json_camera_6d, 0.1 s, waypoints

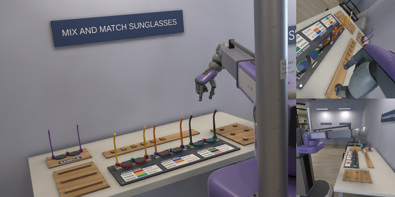R 266 -5 1416, 5 94 33, -92 17 -35, 20, tips 15 20 122, 15 75 123, 6 36 86, -8 31 78, -18 32 70. Base. Camera 534, -10 -97 -22
{"arm": {"position": [0.266, -0.005, 1.416], "rotation": [0.390, 0.287, -0.875, -0.919, 0.171, -0.354], "gripper": 0.020, "thumb": [0.015, 0.020, 0.122], "index": [0.015, 0.075, 0.123], "middle": [0.006, 0.036, 0.086], "ring": [-0.008, 0.031, 0.078], "little": [-0.018, 0.032, 0.070]}, "base": [0.000, 0.000, 0.000]}

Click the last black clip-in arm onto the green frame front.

{"done": true}
